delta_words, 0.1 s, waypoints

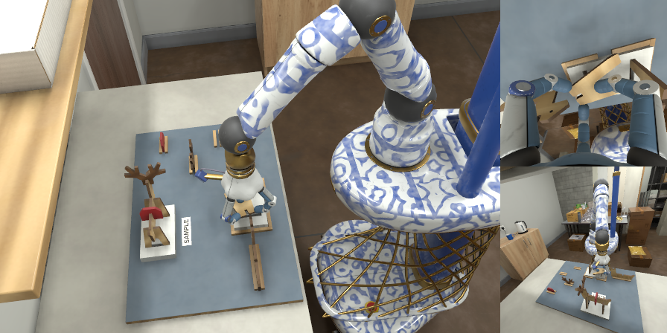R -65 945 672, -1 100 0, 63 1 78, 39, tips 0 -28 133, 23 13 132, -25 15 133. Base. Camera 1858, -4 76 65, 100 6 0

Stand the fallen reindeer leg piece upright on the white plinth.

R up 42 away 5 tipaway 0 close 15t500503499i498498499m504497499 B500500500
